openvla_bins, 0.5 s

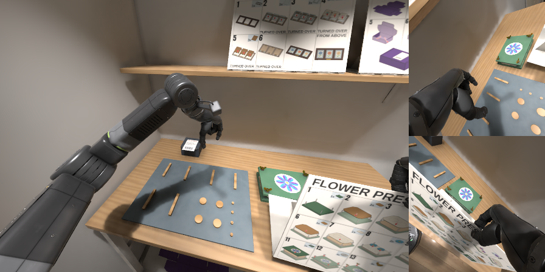R 440 141 296, -2 94 34, 8 -34 94, 0, tips 15 39 124, 20 52 125, 5 51 124, -12 49 121, -27 49 109. L 25 18 500, 0 85 53, -70 37 -61, 40, tips 15 -9 124, 15 -84 125, 6 -44 74, -10 -40 66, -21 -39 60. Base. Head 0 30. Camera 587, 0 -85 -53

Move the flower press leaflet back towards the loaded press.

132 129 128 128 128 129 0 128 128 128 127 127 128 128 128 128 128 128 128 128 128 128 132 128 127 128 127 129 106 128 128 128 128 128 128 128 128 128 128 128 128 128 128 128 128 128 128 128 128
